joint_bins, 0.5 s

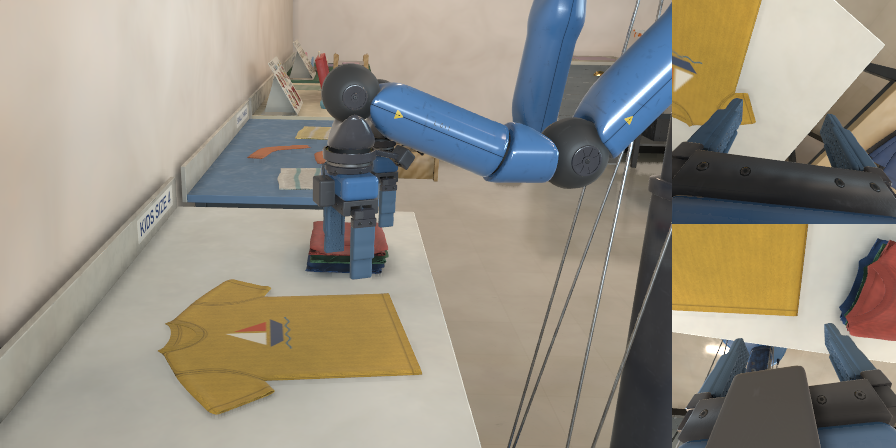R joints 9 -1 115 0 -115 -9, 412 -270 194, 0 0 -100, 0 -100 0, 94. L joints -12 35 77 0 -111 12, 613 100 261, 0 0 -100, 0 100 0, 94. Torso joints 816. Base. Camera 936 944 605, -32 -89 -31, -94 34 2

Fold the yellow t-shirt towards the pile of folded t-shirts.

128 128 127 128 128 128 255 128 128 127 128 128 128 255 128 126 43 175
